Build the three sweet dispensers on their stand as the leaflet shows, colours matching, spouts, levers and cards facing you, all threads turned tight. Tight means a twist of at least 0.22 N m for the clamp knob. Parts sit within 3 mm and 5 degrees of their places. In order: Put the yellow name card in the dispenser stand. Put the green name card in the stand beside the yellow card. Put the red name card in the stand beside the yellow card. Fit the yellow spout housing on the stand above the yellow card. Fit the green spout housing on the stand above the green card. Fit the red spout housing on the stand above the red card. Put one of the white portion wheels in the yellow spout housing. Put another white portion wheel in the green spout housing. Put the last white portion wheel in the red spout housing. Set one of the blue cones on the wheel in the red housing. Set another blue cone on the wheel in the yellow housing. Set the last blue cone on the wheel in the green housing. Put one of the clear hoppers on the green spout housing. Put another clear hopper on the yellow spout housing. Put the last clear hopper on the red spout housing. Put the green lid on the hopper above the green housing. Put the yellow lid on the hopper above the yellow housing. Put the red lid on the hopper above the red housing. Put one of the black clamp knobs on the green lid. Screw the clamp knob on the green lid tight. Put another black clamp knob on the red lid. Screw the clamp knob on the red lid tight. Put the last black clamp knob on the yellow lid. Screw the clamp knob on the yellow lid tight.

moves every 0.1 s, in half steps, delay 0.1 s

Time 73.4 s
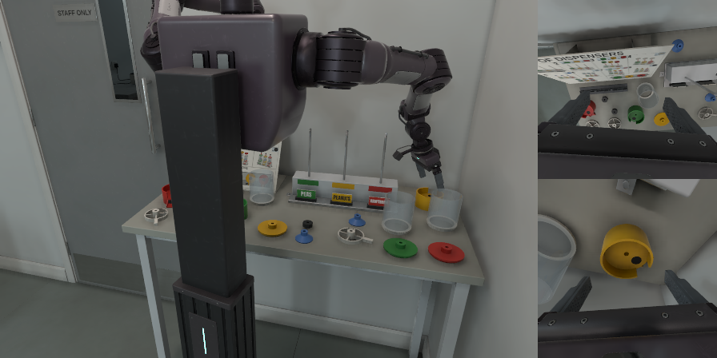C524 R642640553538592505487500599110e596535489 L482565611500600500589500455110e424485563

R495540496
R494544498501498498500
R496536499
R497528497
R497520497
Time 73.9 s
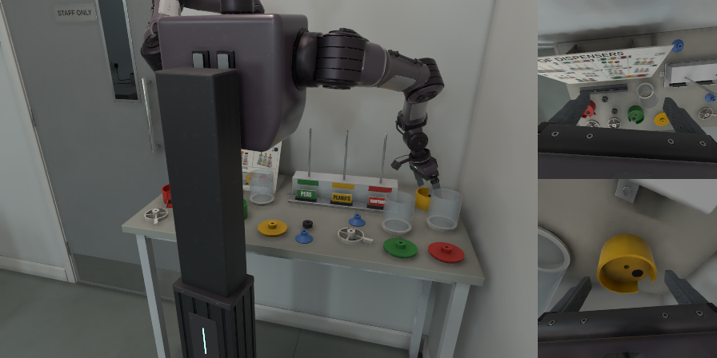C524 R641649554539592506486500599110e593542491 L482565611500600500589500455110e424485563

R497510497
hold
hold
R499496497500500500460
R499496497500500500460
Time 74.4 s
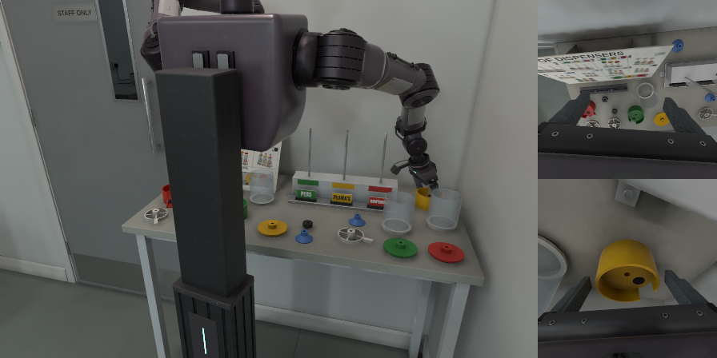C524 R641653553539592506486500599110e591544492 L482565611500600500589500455110e424485563

R497498497500500500460
hold
R497496497500500500460
R497496497500500500490
R497496497500500500490
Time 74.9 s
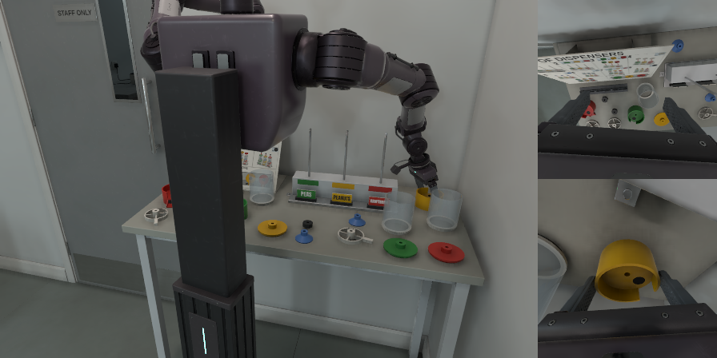C524 R641653553539592506486500599091e591544493 L482565611500600500589500455110e424485563

R497496497500500500490
hold
hold
hold
hold
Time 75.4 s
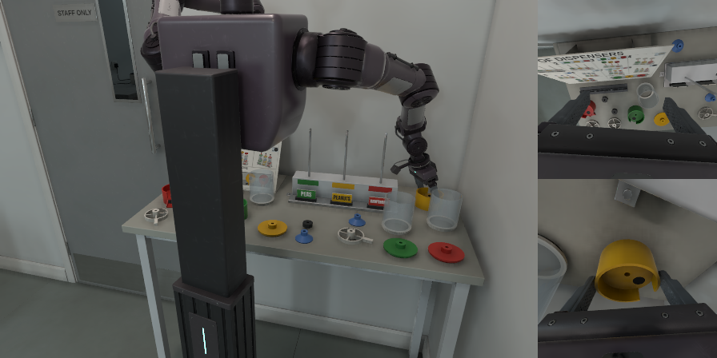C524 R641653553538592505486500599091e591544493 L482565611500600500589500455110e424485563

hold
hold
R499496496
hold
hold
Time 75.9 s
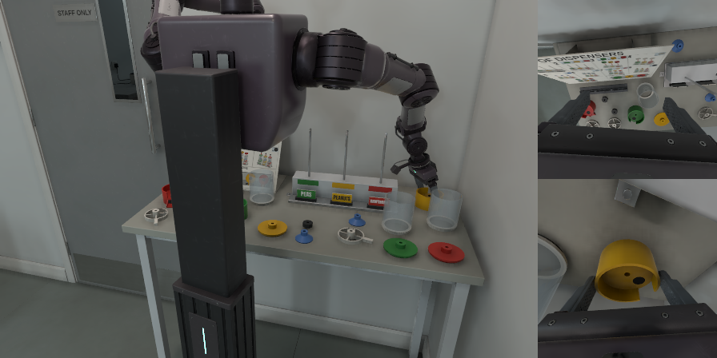C524 R641653553538592506486500599091e591544493 L482565611500600500589500455110e424485563

hold
hold
hold
hold
hold
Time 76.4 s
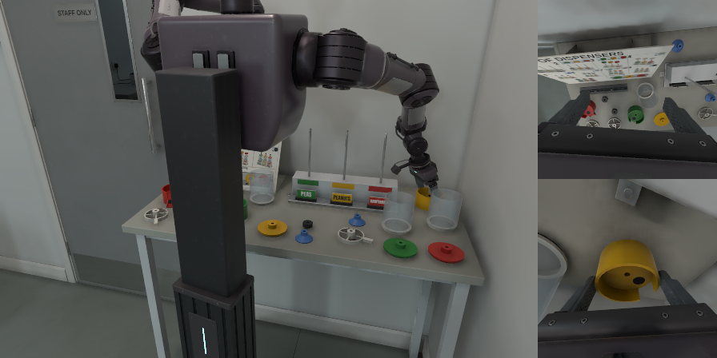C524 R641653553538592505486500599091e591544493 L482565611500600500589500455110e424485563

hold
R497478497
R497456497502502501500
R495432496505512504500
R493414496508526509500
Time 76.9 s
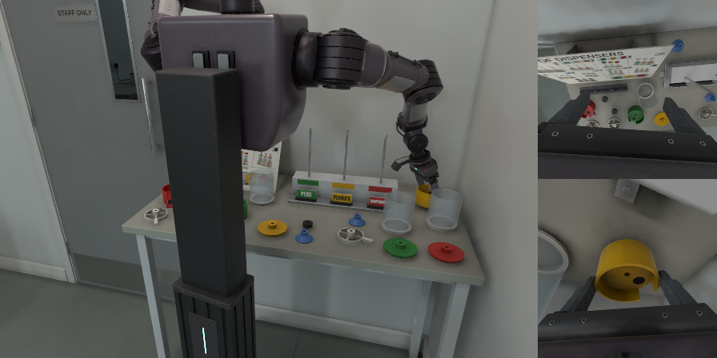C524 R641648554538592506487499599091e594541491 L482565611500600500589500455110e424485563

R491402497510546514500
R484398497514564520500
R479398499514572522500
R475398498512574521500
R468398500508574520500e484456528
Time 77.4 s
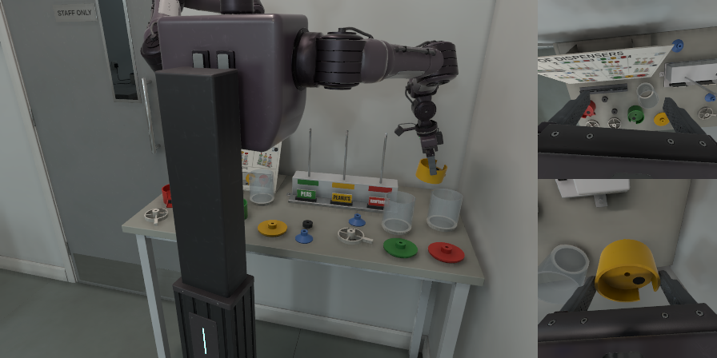C524 R639623553526596501534490593091e598530486 L482565611500600500589500455110e424485563

R464400501506576519500e477442537
R456400504504578518500e468442544
R446404505501576517500e464444545
R434412507497576516500e455436546
R423422510495576515500e449434544
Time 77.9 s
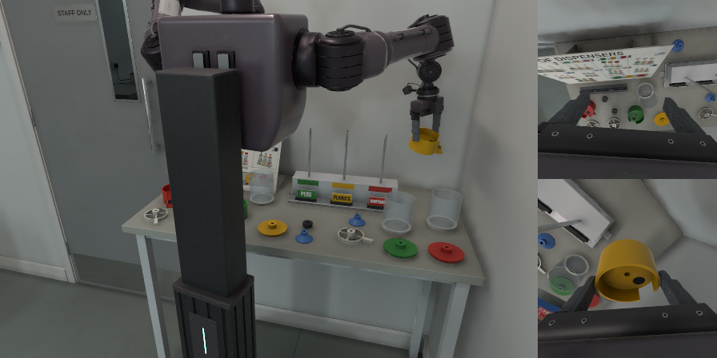C524 R629596555507600494589497546091e594514492 L482565611500600500589500455110e424485563

R414432511492576512500e448446542
R406442511487576513500e447458537
R401454511485576512500e447466539
R399462512484576511500e450476536
R394474513480574510500e452488535
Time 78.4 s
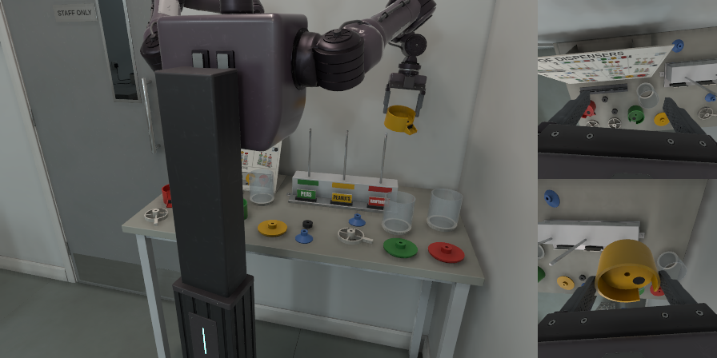C524 R605578559487598487596509474091e583498499 L482565611500600500589500455110e424485563

R394486515478572509500e459498533
R394498513476570509500e467508529
R397508512477562507500e477516526
R410518510484544505500e487514519
R430522508491524503500e492512512
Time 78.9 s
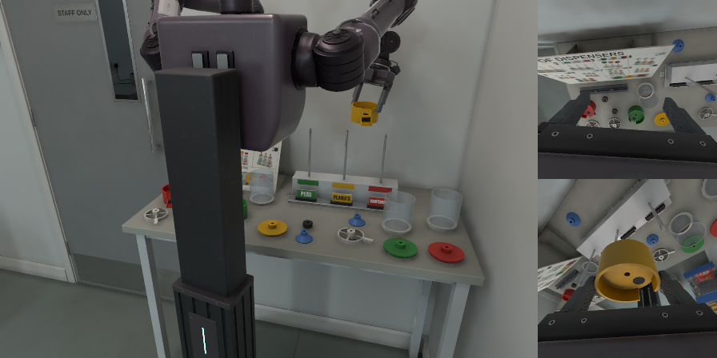C524 R577575565469593481558503419091e575496505 L482566611500600500589500455110e424485563

R455526502496510501500e497516508
R477524499500504500500
R491514497
hold
hold
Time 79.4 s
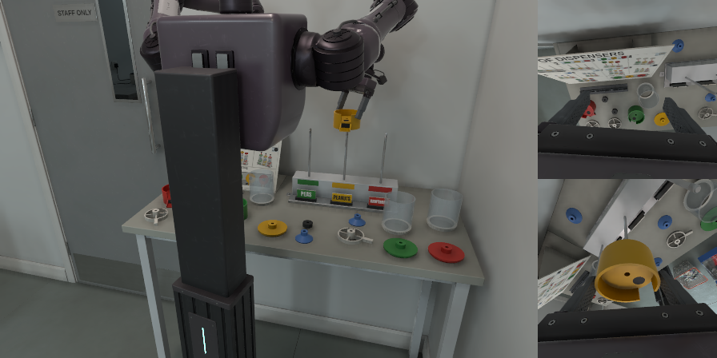C524 R565581567466592481548500412091e576499505 L482565611500600500589500455110e424485563

hold
hold
hold
R501500492
R501502492
hold
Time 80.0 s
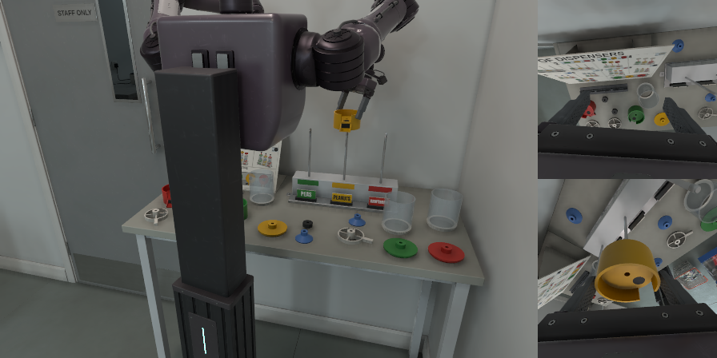C524 R566581567466592481548500412091e577499505 L482565611500600500589500455110e424485563

R500500494
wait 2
R500504494
R502508494499500502500
R502508494
R501510496
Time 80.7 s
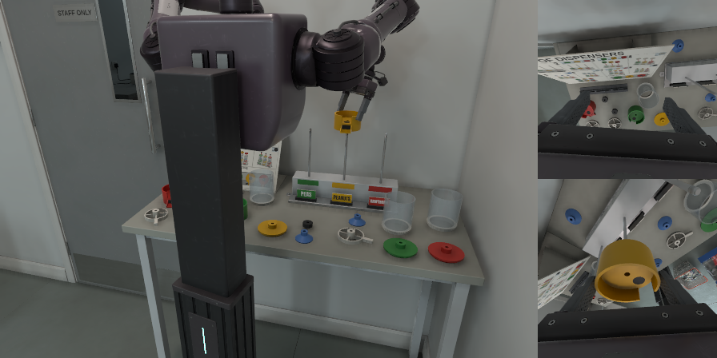C524 R566583567465592481548500412091e577500505 L482565611500600500589500455110e424485563

R499512496
R498512493
R498506493
hold
R499500496
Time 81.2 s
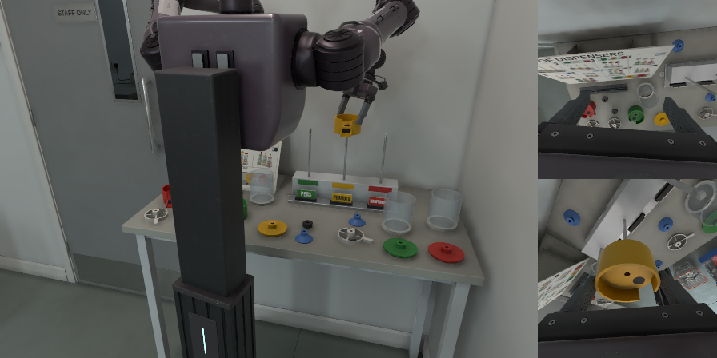C524 R567586567465592481548500412091e578501505 L482566611500600500589500455110e424485563

hold
hold
R497508495
R497516495
R499518496
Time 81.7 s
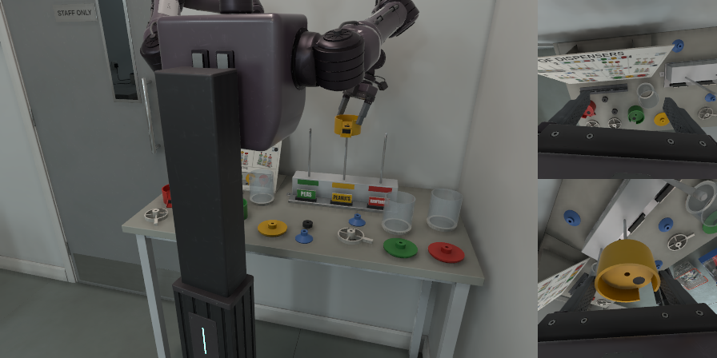C524 R566587567465592481548500412091e577502506 L482565611500600500589500455110e424485563

R501516496
R499508496
hold
R497498495
hold
R497502495
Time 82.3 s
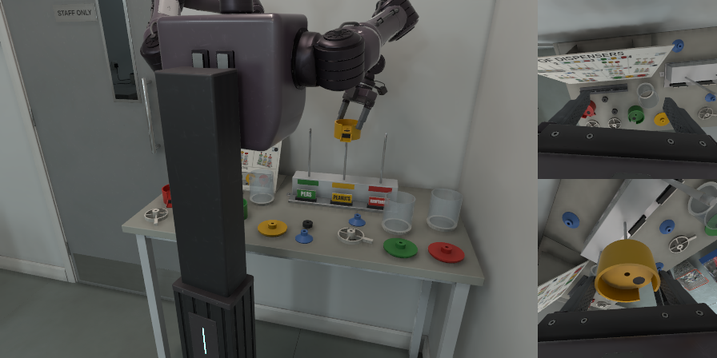C524 R567590567465592481548500412091e578504506 L482565611500600500589500455110e424485563

R497524495
R500548494
R499570496
R499584496
R499590496
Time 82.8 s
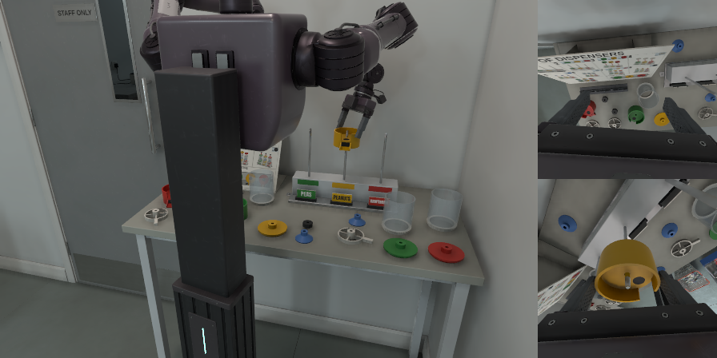C524 R567600567465592481548500412091e578511508 L482565611500600500589500455110e424485563

R499588496
R497582495e476574521
R498572493
R498554493
R497538495
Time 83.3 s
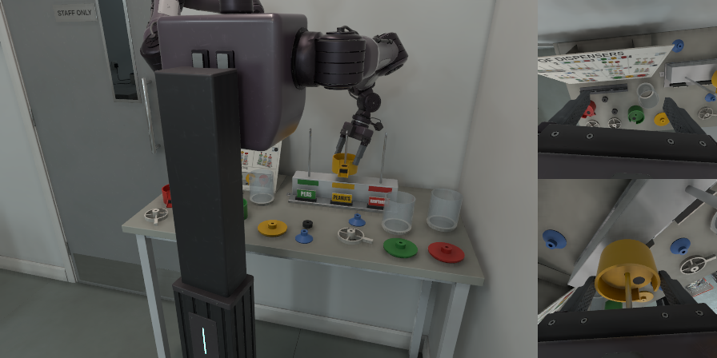C524 R567624567465592481548500412091e575528511 L482565611500600500589500455110e424485563

R499526496e470536515
R498518493e474530514
R498508493e485514508
hold
hold
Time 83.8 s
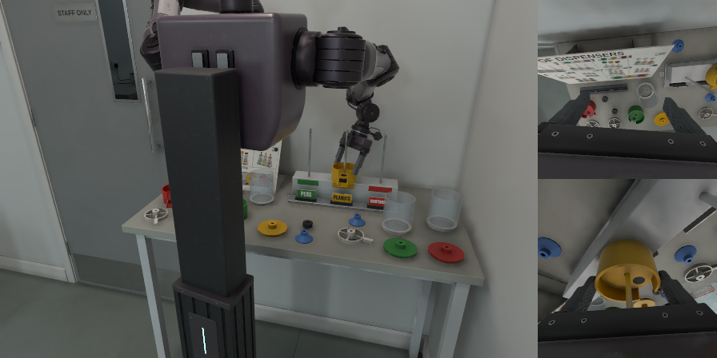C524 R566631567465592481548500412091e572534513 L482565611500600500589500455110e424485563

hold
R498498493500500500500
R498498493500500500516
hold
hold
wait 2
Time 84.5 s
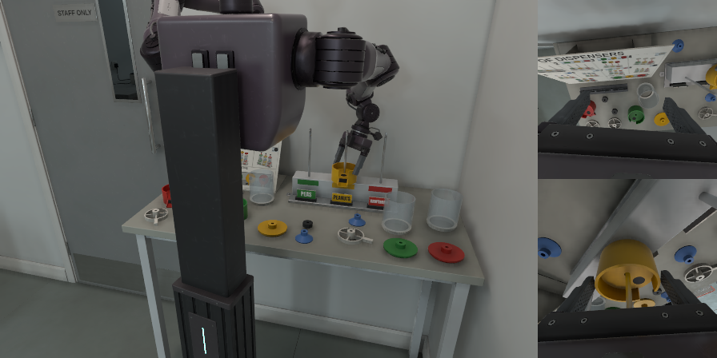C524 R566632567465592481548500413105e572534513 L482566611500600500589500455110e424485563

hold
R502496494
R520488504
R539472517501498498500
R547450524510490484500
R548434520519480468503
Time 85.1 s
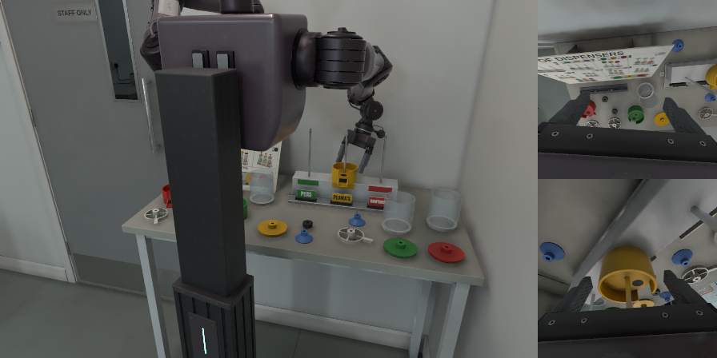C524 R571629570466592480549500413107e566535516 L482565611500600500589500455110e424485563

R533440503522478467500
R515448492523480470500
R505454491524482472500
R499458491524480472500e546476456
R489470484527478471500e549494449
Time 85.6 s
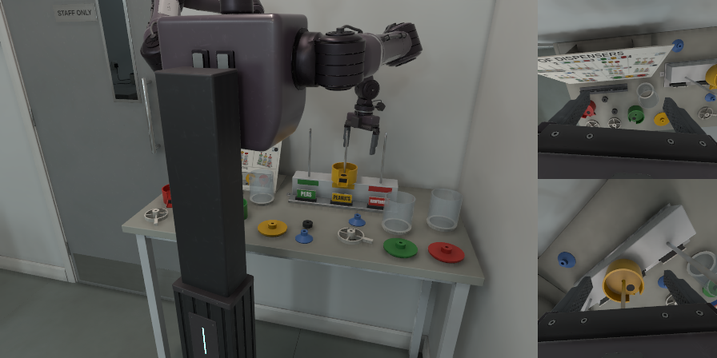C524 R579614573496600497564500423107e584519504 L482565611500600500589500455110e424485563

R480480472531476470500e551510441
R476484465533476471500e548522440
R472498457541474467500e544530437
R464520450548468465500e539528435
R457540441538474475500
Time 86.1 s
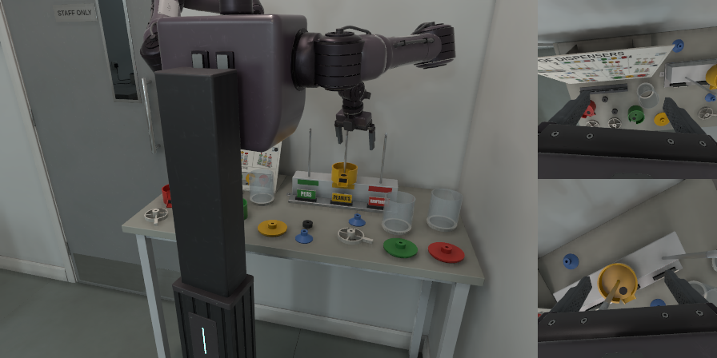C524 R574609566522593530580500440110e598521486 L482565612500600500589500455110e424485563

R455558434518488489500
R457574435
R457582441
R461578447e492560493
R466568451e495560484
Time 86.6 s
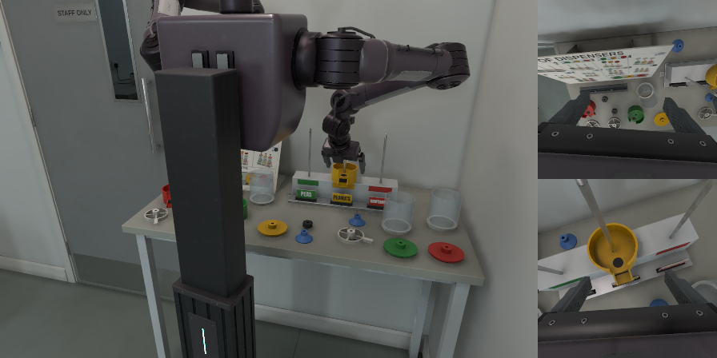C524 R562626549528583548586500450110e602532479 L482565611500600500589500455110e424485563

R475552460500500500500e497546484
R484538472
R491522484
hold
hold
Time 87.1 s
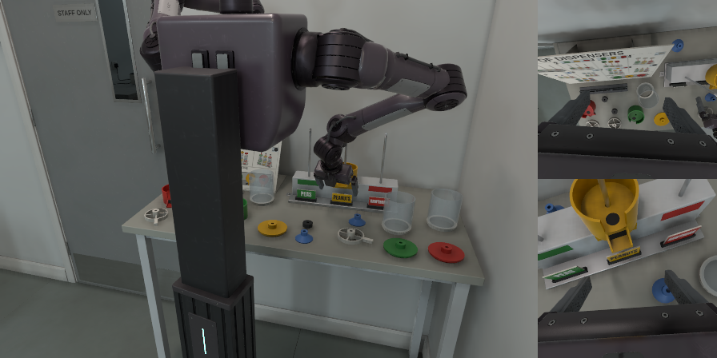C524 R556639540528583548586500450110e601543476 L482565611500600500589500455110e424485563

hold
hold
hold
hold
R500498500
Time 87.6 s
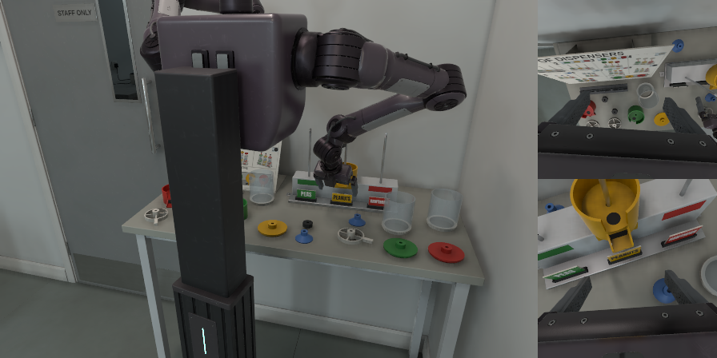C524 R556640540528583548586500450110e601543476 L482565611500600500589500455110e424485563

R499498502
hold
hold
hold
hold
B496506502
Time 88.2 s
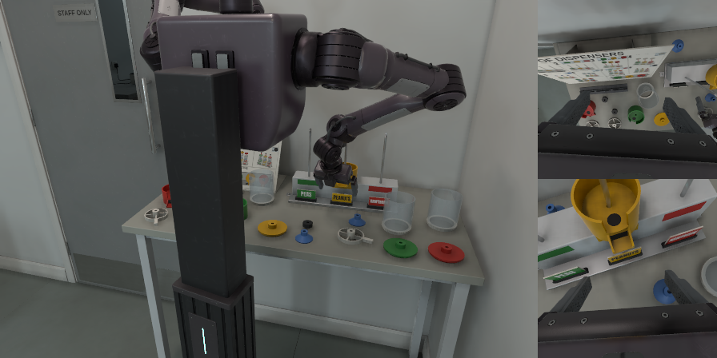C524 R556639541528583548586500450110e601543476 L482565611500600500589500455110e424485563

B491515506
B484525510
B479534513
B474542516
B470547519
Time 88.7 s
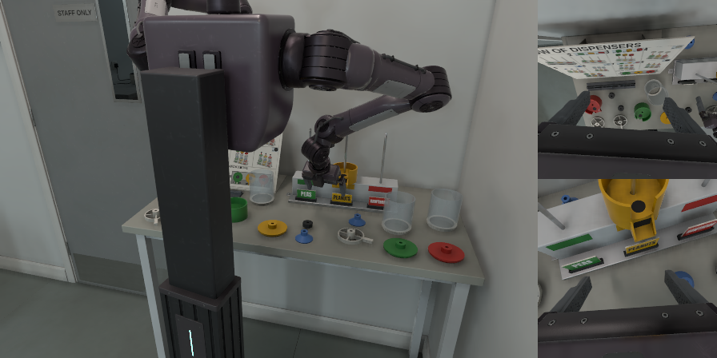C524 R543640541526583549588501452110e588543479 L467565610500600500591500458110e409485560

B467551520
B466553521
B466553521
B467551521
B469548519
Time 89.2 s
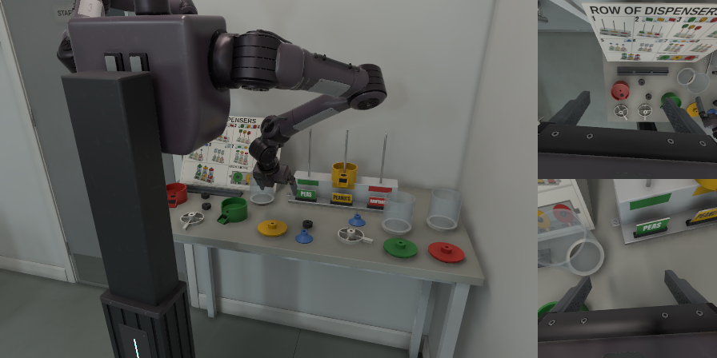C524 R502639542523583551591500459110e553543483 L420565605500600500594500465110e368485551

B472544517
B476537515
B482529512
B488520508
B493510504
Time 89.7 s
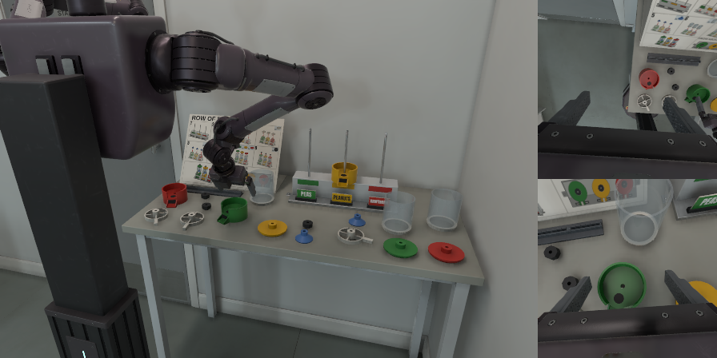C524 R468639540520583552594500465110e524543485 L383565598501600500596499471110e336485541

hold
hold
hold
hold
hold
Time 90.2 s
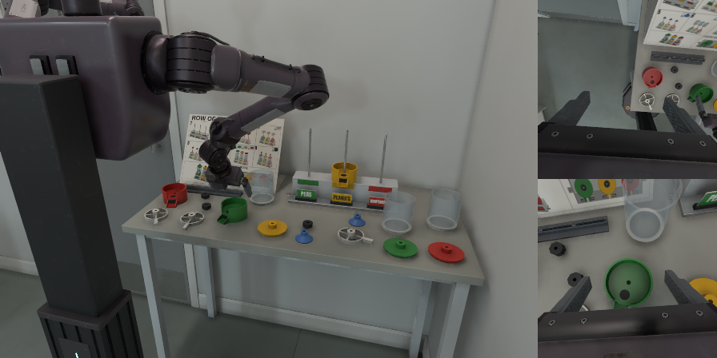C524 R467640540519583552594500466110e521543485 L382566597500600500596500471110e333485540

R491522495 L493498496
R492548493501502498500
R496552494e485530506
R501546496502500501500e489522503
R501536496
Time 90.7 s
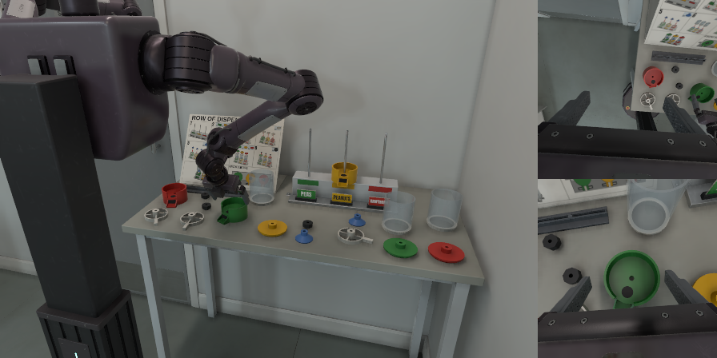C524 R465648540520583552594499465110e519547486 L380565597500600500596500472110e332485539

R499524497
R499512497
hold
hold
R501498498500500500460
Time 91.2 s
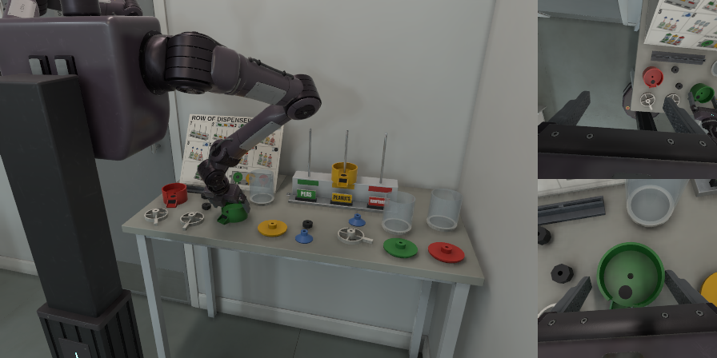C524 R465654539520583553594500465110e517549487 L380565597500600500596500472110e332485539

R501500498500500500460
R501500498500500500460
hold
hold
R499498497500500500460
R499498497500500500490
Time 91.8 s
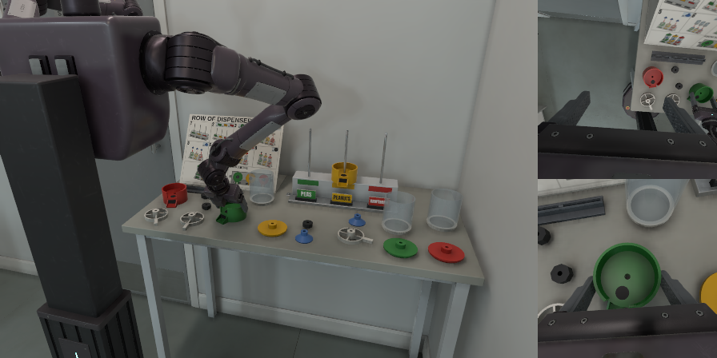C524 R465654539520583553594500465092e517549487 L380565597500600500596500472110e332485539

R499498497500500500490
R501498498500500500490
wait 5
R501482498
R503460499
R508438503500498500500e520476484
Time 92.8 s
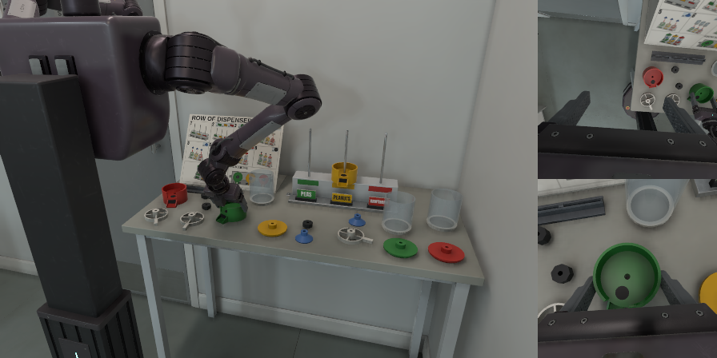C524 R465653539520583552594500465091e518549486 L380565597500600500596500472110e332485539

R518420508501494498500
R531410515501490498500
R540410518500488500500e536446457
R545414522502488501500e532442456
R551416525502488501500
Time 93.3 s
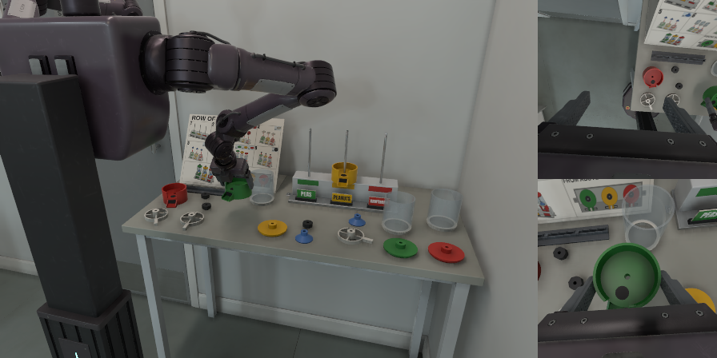C524 R472631543516583554596500472091e526538477 L380565597500600500596500472110e332485539

R554420527500486500500
R556422529500486500500
R559424531501488498500
R561426531501488498500
R563430532500486500500
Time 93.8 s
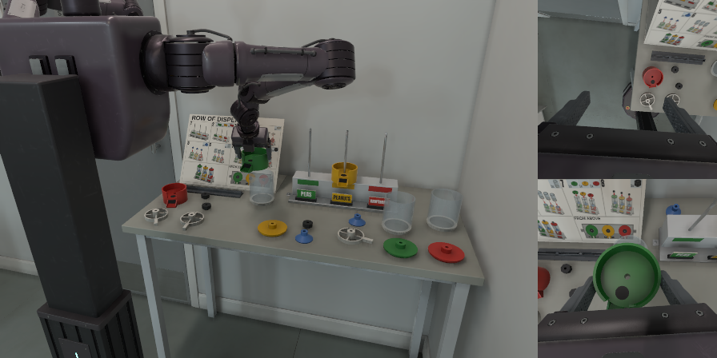C524 R487609551509583556599500484091e533527462 L381565597500600500596500472110e332485539

R565432532500486500500
R569436534500488500500
R572440537502488501500e500478494
R576446538503486499500e499482502
R576452538501486498500
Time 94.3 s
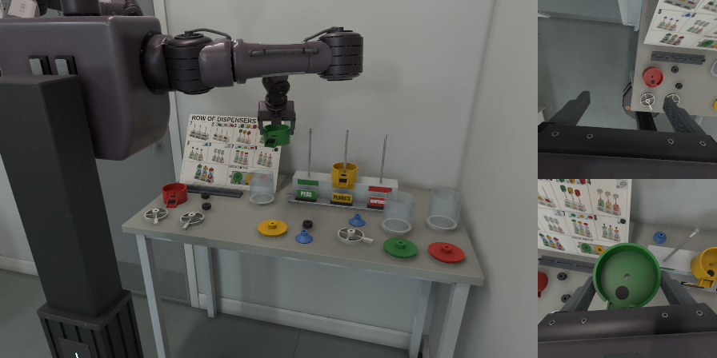C524 R507591561501583556600500498091e534521453 L381565597500600500596500472110e332485539

R578460539500488500500
R578464539500490500500
R571476534501492498500
R560486529
R540502518
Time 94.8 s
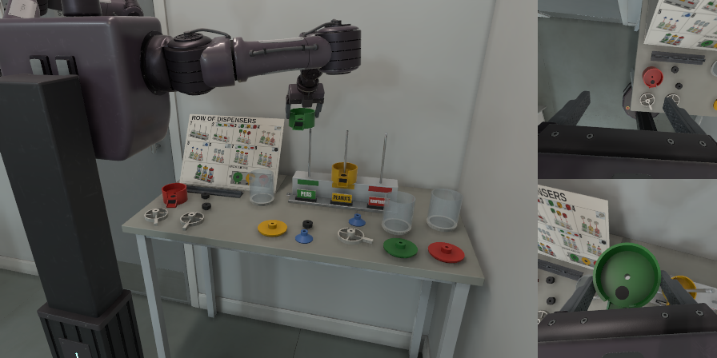C524 R529582572495583556600500509091e533519458 L381565597500600500596500472110e332485539

R520510509
R506508502
hold
hold
hold
